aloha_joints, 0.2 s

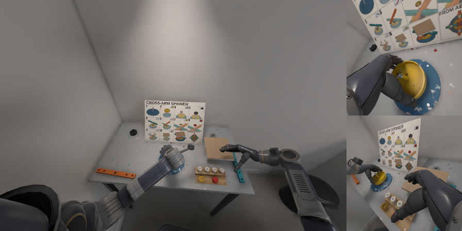R joints 66 41 -62 70 97 -83 -18, 471 -222 141, -34 73 -59, 91 42 0, 96, tips 15 -12 123, 21 106 124, 4 106 125, -13 107 122, -28 104 102. L joints 20 21 -63 92 -17 -89 79, 483 86 49, 6 -8 -99, -82 -57 0, 96, tips 15 12 123, 21 -108 123, 4 -107 125, -12 -103 121, -28 -102 104. Torso joints 660. Base. Camera 117 12 710, 75 12 -65, 16 -99 0
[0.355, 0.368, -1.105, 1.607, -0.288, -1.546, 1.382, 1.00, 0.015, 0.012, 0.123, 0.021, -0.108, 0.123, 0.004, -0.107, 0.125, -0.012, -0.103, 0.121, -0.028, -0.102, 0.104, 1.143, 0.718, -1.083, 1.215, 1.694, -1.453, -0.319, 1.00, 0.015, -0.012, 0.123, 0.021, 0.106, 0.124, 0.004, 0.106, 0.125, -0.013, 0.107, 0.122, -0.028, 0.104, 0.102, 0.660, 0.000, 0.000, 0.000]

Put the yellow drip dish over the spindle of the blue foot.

[0.375, 0.365, -1.136, 1.588, -0.289, -1.522, 1.401, 0.94, 0.015, -0.005, 0.126, 0.020, -0.098, 0.126, 0.004, -0.101, 0.126, -0.012, -0.103, 0.122, -0.028, -0.102, 0.103, 1.143, 0.718, -1.083, 1.215, 1.694, -1.453, -0.319, 1.00, 0.015, -0.012, 0.123, 0.021, 0.106, 0.124, 0.004, 0.106, 0.125, -0.013, 0.107, 0.122, -0.028, 0.104, 0.102, 0.660, 0.000, 0.000, 0.000]
